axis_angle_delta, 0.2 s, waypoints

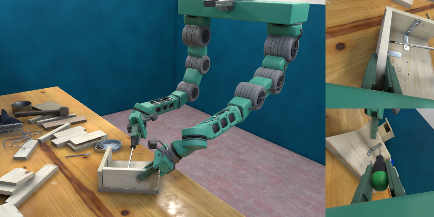R 620 -46 96, 76 64 -13, 27 -13 95, 27. L 750 118 61, 50 -58 -64, -76 -65 -1, 14. Base. Camera 1410 844 692, -68 -64 -36, -69 73 2

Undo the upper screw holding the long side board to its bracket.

right position: -0.1 -0.1 0.0; rotation: 0.76 0.64 -0.13 29.5; gripper: 0.1
left position: -0.5 -0.1 -0.6; rotation: -0.14 0.54 -0.83 1.1; gripper: 0.0
base: 0.0 0.0 0.0
